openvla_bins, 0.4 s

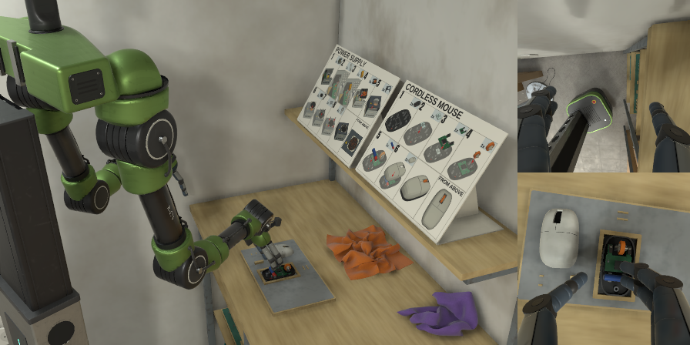R 37 277 1804, 35 78 51, 50 31 -81, 46, tips 0 -32 145, 12 31 147, -12 31 147. L -337 71 2031, -8 89 44, 98 0 18, 126, tips 0 75 145, 12 -74 147, -12 -74 147. Camera 1972, -3 -89 -46

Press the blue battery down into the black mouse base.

128 134 134 128 128 128 93 128 128 128 128 128 128 128 128 128 128 128 128 128 128 128 255 128 128 128 128 128 128 128 128 128
